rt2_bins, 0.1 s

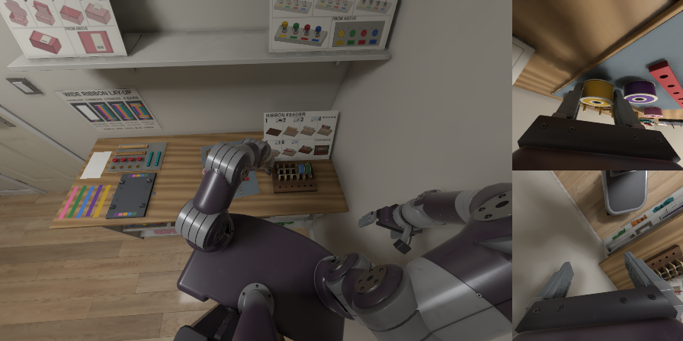R 277 -319 307, 0 0 -100, 0 100 0, 94. L 521 272 43, 26 59 -77, -92 40 0, 54. Base. Head 21 59. Camera 6 24 913, 48 18 -86, 36 -93 0

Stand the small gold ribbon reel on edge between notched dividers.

0 128 128 128 128 128 128 0 126 118 138 116 139 140 134 128 128 128 128 128
